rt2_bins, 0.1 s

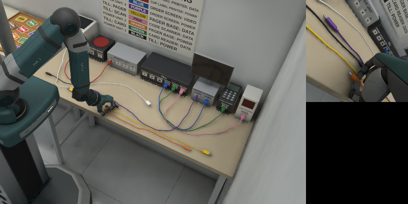R 274 342 847, 23 -5 -97, 25 97 1, 0, tips 18 38 104, 18 58 107, 6 43 68. Base. Camera 849 -483 2039, -26 62 -74, 89 45 6

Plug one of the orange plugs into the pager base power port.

0 128 128 128 128 128 128 255 128 128 128 128 128 128 128 128 128 128 128 128
